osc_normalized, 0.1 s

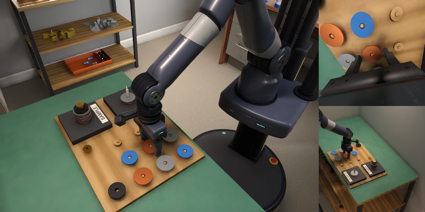R 527 -135 35, -1 1 -100, -24 -97 0, 68. Base. Camera 885 209 656, -56 -48 -68, -66 75 1

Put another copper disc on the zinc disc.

[0.006, -0.001, -0.004, -0.011, -0.006, 0.014, 0.26, 0.000, 0.000, 0.000]
